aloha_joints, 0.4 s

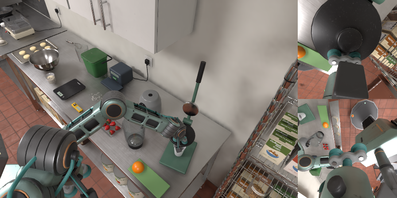R joints 168 8 57 67 -24 -108 108, 322 -4 705, -4 16 -99, -51 -85 -12, 40. L joints 129 18 10 78 36 -28 36, 667 420 217, 23 25 -94, 92 -37 13, 0. Torso joints 789. Camera 485 -211 1181, 1 70 -71, 100 -2 0
[2.244, 0.314, 0.180, 1.359, 0.620, -0.487, 0.623, 0.00, 2.928, 0.140, 0.995, 1.174, -0.421, -1.881, 1.891, 1.00, 0.789]

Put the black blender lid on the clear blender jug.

[2.280, 0.312, 0.176, 1.389, 0.628, -0.481, 0.619, 0.00, 2.930, 0.142, 0.995, 1.177, -0.421, -1.880, 1.892, 1.00, 0.790]
